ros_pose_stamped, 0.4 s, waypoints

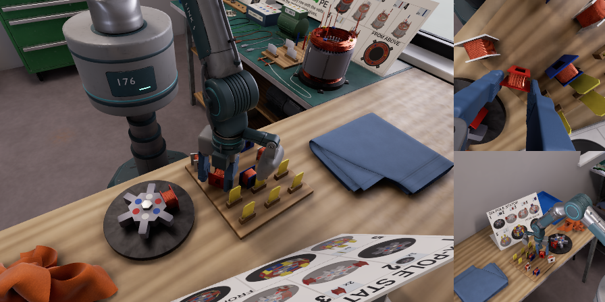R 621 157 842, 0 0 -100, 69 72 0, 47. Camera 994 7 1358, -65 26 -71, 34 94 3
pose: {position: {x: 0.6207, y: 0.1574, z: 0.8419}, orientation: {x: -0.372, y: -0.928, z: 0.001, w: 0.000}}
gripper: {position: 0.0470}

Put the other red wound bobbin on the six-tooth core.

pose: {position: {x: 0.6223, y: 0.1515, z: 0.9124}, orientation: {x: -0.380, y: -0.925, z: -0.001, w: 0.000}}
gripper: {position: 0.0400}
